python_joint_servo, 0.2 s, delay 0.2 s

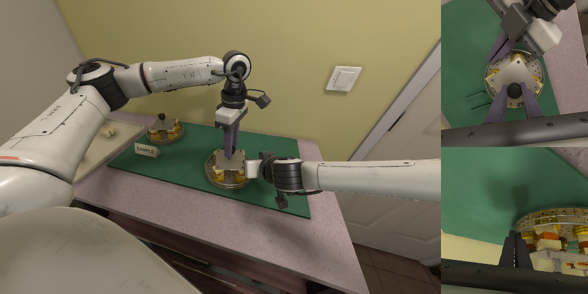R joints 105 1 -121 95 -138 41 -87, 546 147 29, 61 45 -65, -60 80 0, 3. L joints 103 42 -93 93 -80 96 -36, 492 217 103, 0 0 -100, -100 -5 0, 30. Torso joints 366. Base. Head 32 39. Camera 143 45 432, 66 41 -63, 52 -85 0
right.servo_j([1.833, 0.012, -2.110, 1.662, -2.414, 0.715, -1.518])
right.gripper.move(0.003)
left.servo_j([1.795, 0.739, -1.619, 1.618, -1.401, 1.668, -0.633])
left.gripper.move(0.030)
torso.move(0.366)
base.move(0.000, 0.000, 0.000)
head.move(0.550, 0.682)

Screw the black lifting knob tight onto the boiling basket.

right.servo_j([1.833, 0.019, -2.112, 1.665, -2.416, 0.701, -1.524])
right.gripper.move(0.000)
left.servo_j([1.769, 0.742, -1.583, 1.614, -1.420, 1.686, -1.518])
left.gripper.move(0.018)
